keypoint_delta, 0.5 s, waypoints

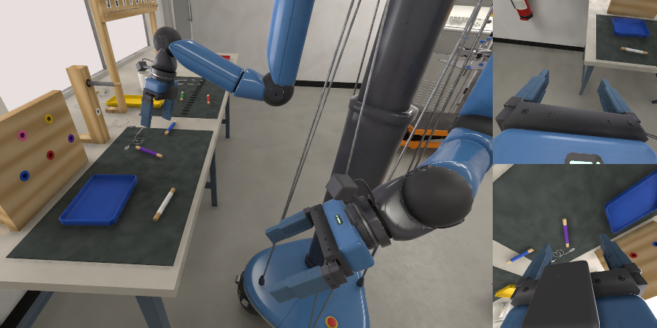R -265 340 714, -26 96 -12, -32 -20 -93, 94. L 59 332 225, -82 57 -4, 3 11 99, 94. Base. Camera 489, 2 57 82, 100 -4 0

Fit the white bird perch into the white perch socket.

R502499501500500499500500499 L502500501500499499500499499 B505496502
